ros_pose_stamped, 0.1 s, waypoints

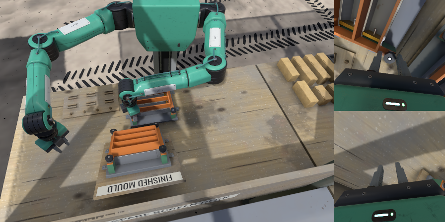R 720 -458 116, 0 0 -100, -83 56 0, 31. L 545 -170 77, 1 0 -100, 89 45 1, 37. Base. Camera 1076 -27 953, -54 2 -84, 2 100 1
right_pose: {position: {x: 0.7200, y: -0.4576, z: 0.1159}, orientation: {x: -0.467, y: 0.884, z: 0.001, w: 0.002}}
right_gripper: {position: 0.0309}
left_pose: {position: {x: 0.5454, y: -0.1704, z: 0.0770}, orientation: {x: 0.524, y: 0.852, z: 0.002, w: 0.002}}
left_gripper: {position: 0.0368}
base: {forward: 0.0000, left: 0.0000, turn_left: 0.000}

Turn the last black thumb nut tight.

right_pose: {position: {x: 0.7202, y: -0.4568, z: 0.1169}, orientation: {x: -0.466, y: 0.885, z: -0.003, w: -0.001}}
left_pose: {position: {x: 0.5453, y: -0.1709, z: 0.0782}, orientation: {x: 0.118, y: 0.993, z: -0.001, w: 0.003}}
base: {forward: 0.0006, left: -0.0002, turn_left: 0.000}
